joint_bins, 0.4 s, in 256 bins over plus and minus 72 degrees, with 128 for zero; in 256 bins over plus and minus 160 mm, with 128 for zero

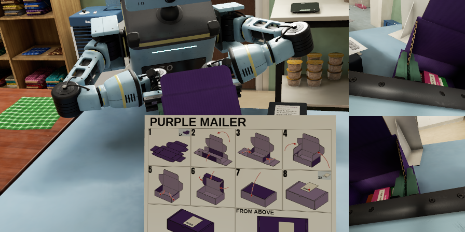R joints 112 31 -90 131 -6 -103 92, 565 -102 124, 99 -5 -16, -6 -100 -4, 2. L joints 131 31 -110 132 3 -102 111, 566 114 122, 99 5 -15, 6 -100 5, 2. Torso joints 251. Base. Camera 1641 -196 695, -88 10 -47, 17 98 -10

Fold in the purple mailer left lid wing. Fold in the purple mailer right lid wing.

127 129 126 128 123 129 129 1 127 128 125 128 123 127 129 0 128 128 128 128
